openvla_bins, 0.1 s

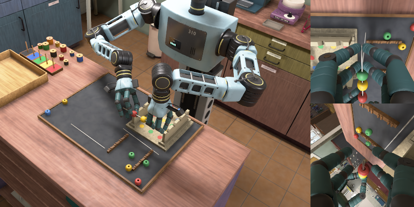R -100 37 1170, 14 96 -22, 36 16 92, 32, tips 19 -24 131, 19 24 131, -19 25 131, -19 -24 131. L 14 84 1114, -3 76 65, -60 50 -62, 0, tips 19 7 131, 19 -9 131, -19 -8 131, -19 8 131. Base. Camera 949, 8 -74 -67

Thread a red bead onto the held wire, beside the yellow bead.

128 128 128 128 128 128 74 128 128 128 128 128 128 128 128 128 128 128 128 128 128 128 128 128 128 0 128 128 128 128 128 128 128 128 128 128 128 128 128 128 128
